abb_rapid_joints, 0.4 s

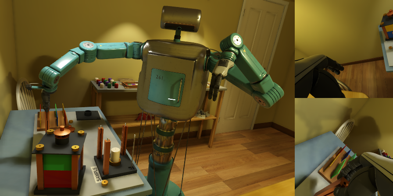R joints 91 40 -115 51 82 -96 141, 501 -496 958, 0 0 -100, -63 -77 0, 15, tips 16 32 124, 24 62 125, 7 61 125. L joints 55 57 -14 139 69 -115 53, 379 285 1188, 0 0 -100, -100 0 0, 96, tips 15 12 123, 21 -106 124, 4 -106 125. Torso joints 378. Base. Camera 1226 361 1384, -88 -37 -29, -42 90 11
T_ROB_R: MoveAbsJ [91.2,40.2,-114.9,51.0,81.5,-96.4,141.1], vmax, fine, tool0;
T_ROB_R: g_MoveTo 14.6;
T_ROB_R: Set_thumb [15.5,32.2,123.8];
T_ROB_R: Set_index [23.5,62.2,125.2];
T_ROB_R: Set_middle [6.6,61.3,125.0];
T_ROB_L: MoveAbsJ [55.1,56.7,-14.4,139.1,68.9,-115.0,52.7], vmax, fine, tool0;
T_ROB_L: g_MoveTo 96.0;
T_ROB_L: Set_thumb [15.1,12.0,123.1];
T_ROB_L: Set_index [21.2,-105.7,124.2];
T_ROB_L: Set_middle [4.1,-106.2,125.3];
Set_torso [377.7];
Set_base [0.0,0.0,0.0];

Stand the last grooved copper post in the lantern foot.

T_ROB_R: MoveAbsJ [105.4,45.8,-117.2,77.7,77.9,-101.6,140.0], vmax, fine, tool0;
T_ROB_R: g_MoveTo 0.0;
T_ROB_R: Set_thumb [18.2,56.9,114.3];
T_ROB_R: Set_index [21.8,51.1,120.6];
T_ROB_R: Set_middle [5.3,48.3,119.0];
T_ROB_L: MoveAbsJ [55.4,56.7,-14.4,139.0,69.1,-115.1,52.7], vmax, fine, tool0;
Set_torso [376.6];
